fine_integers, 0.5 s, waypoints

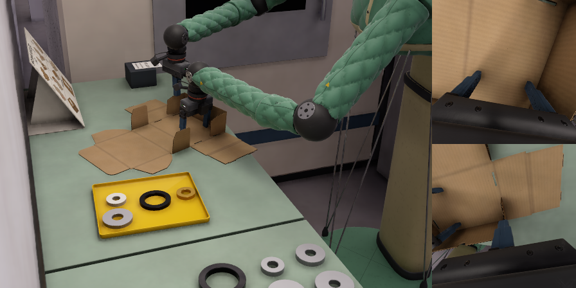R 742 -255 90, 1 0 -100, 54 -84 0, 0. L 700 -99 16, 7 -11 -99, -84 -54 0, 95. Base. Camera 928 1638 875, -15 -87 -47, -99 17 1
74203,-25534,8959,30168,8752,114,0,69999,-9872,1583,26948,-14723,1830,9496,0,0,0

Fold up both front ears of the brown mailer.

76958,-23998,10743,30227,8719,-69,41,69897,-9873,383,26862,-14761,1843,9514,-9,28,0
